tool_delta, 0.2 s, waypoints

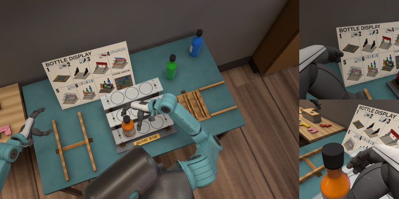R -73 1272 416, -39 80 -45, -71 4 70, 87, tips 15 -7 124, 23 94 125, 3 95 125. L -433 1223 372, 61 76 22, 34 0 -94, 92, tips 18 -23 124, 24 -129 111, 4 -132 118. Base. Camera 1493, 1 93 38, 100 -1 0

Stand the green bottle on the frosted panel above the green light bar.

R492500462495500506503t500499500i499503500m500501500 L500500500500500500501t500500500m500500500
